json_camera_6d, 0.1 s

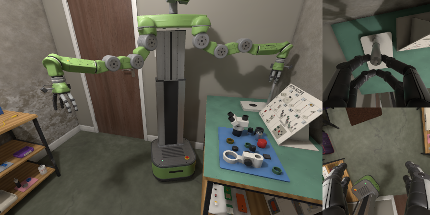R -550 6 861, 7 96 28, -86 -9 50, 126, tips 18 -74 147, 18 74 147, -18 74 147, -18 -74 147. L 908 -216 1222, -3 89 45, -46 39 -80, 20, tips 19 17 146, 18 -19 147, -18 -6 142, -18 6 142. Base. Camera 1348, -3 -91 -42
{"right": {"position": [-0.550, 0.006, 0.861], "rotation": [-0.500, 0.278, -0.820, -0.863, -0.088, 0.497], "gripper": 0.126, "thumb": [0.018, -0.074, 0.147], "index": [0.018, 0.074, 0.147], "middle": [-0.018, 0.074, 0.147], "ring": [-0.018, -0.074, 0.147]}, "left": {"position": [0.908, -0.216, 1.222], "rotation": [0.887, 0.235, -0.398, -0.461, 0.390, -0.797], "gripper": 0.020, "thumb": [0.019, 0.017, 0.146], "index": [0.018, -0.019, 0.147], "middle": [-0.018, -0.006, 0.142], "ring": [-0.018, 0.006, 0.142]}, "base": [0.000, 0.000, 0.000]}

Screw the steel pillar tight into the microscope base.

{"right": {"position": [-0.550, 0.006, 0.861], "rotation": [-0.500, 0.278, -0.820, -0.863, -0.087, 0.497], "gripper": 0.126, "thumb": [0.018, -0.074, 0.147], "index": [0.018, 0.074, 0.147], "middle": [-0.018, 0.074, 0.147], "ring": [-0.018, -0.074, 0.147]}, "left": {"position": [0.908, -0.216, 1.221], "rotation": [0.887, 0.235, -0.398, -0.461, 0.389, -0.798], "gripper": 0.019, "thumb": [0.019, 0.017, 0.145], "index": [0.018, -0.019, 0.146], "middle": [-0.018, -0.005, 0.141], "ring": [-0.018, 0.006, 0.141]}, "base": [0.000, 0.000, 0.000]}
